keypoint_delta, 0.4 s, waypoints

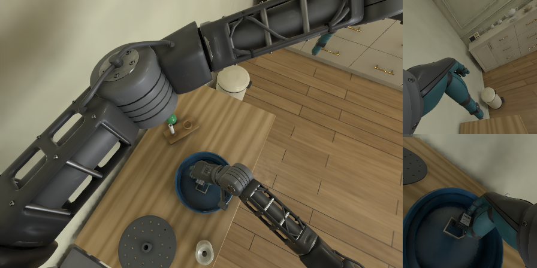R 2 776 118, 0 100 0, -89 0 45, 30, tips 15 25 124, 23 70 125, 6 70 125, -10 42 56. L 279 345 404, 4 98 18, -23 19 -96, 96, tips 15 12 123, 21 -106 124, 4 -106 125, -13 -107 122. Base. Camera 1615, 0 93 36, 100 0 0

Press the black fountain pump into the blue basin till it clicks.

R507497484486499504513500491t503531489i498484496m500485495r500500500 L500500500500500500500500500 B500500500
